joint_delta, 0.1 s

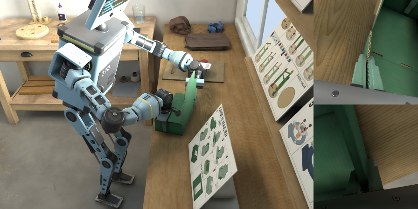R joints 78 29 -77 96 -118 90 -116, 468 -121 829, 1 0 -100, 1 -100 0, 9. L joints 59 39 -46 78 103 -61 -68, 548 168 855, 13 -81 -57, -98 -19 4, 3. Torso joints 462. Base. Camera 916 -1368 1938, -30 76 -58, 94 34 -4

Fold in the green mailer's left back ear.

R497498498492499497502491 L455560474639406652693497 B500500500
